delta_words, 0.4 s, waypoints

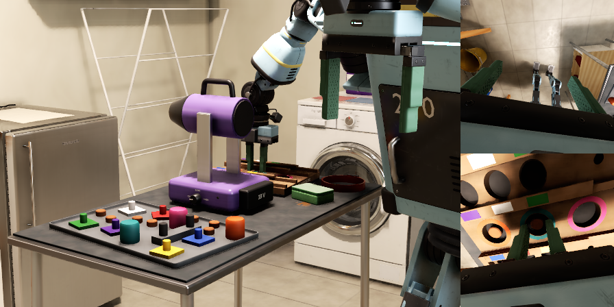R 76 440 1975, -1 100 0, 87 1 -50, 28. L 161 124 839, 0 100 0, -61 0 79, 110. Base. Camera 483, 0 20 98, 100 0 0

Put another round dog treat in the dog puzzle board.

R right 36 up 35 near 46 tipright 1 open 8 L right 0 B500500500
